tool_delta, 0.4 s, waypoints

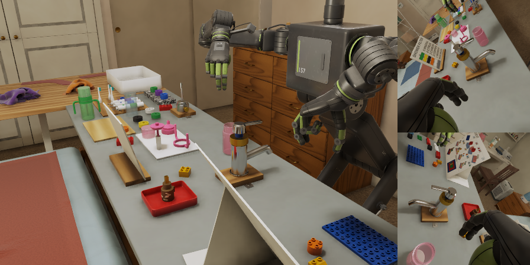R 70 298 1177, -1 100 -1, -18 -1 -98, 55, tips 14 12 124, 23 81 125, 6 82 126, -10 40 66, -21 40 59. L 263 336 750, 1 100 0, 70 -1 -72, 63, tips 15 -8 124, 24 -85 126, 6 -86 126, -10 -40 66, -21 -39 59. Base. Camera 546, -1 37 93, 100 4 0

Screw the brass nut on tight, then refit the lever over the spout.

R498498500501500500501t500499500i500500500r500500500l499500500 L500500500500500500501t501501500i500500500m500499500r500500500l500500500 B500500500
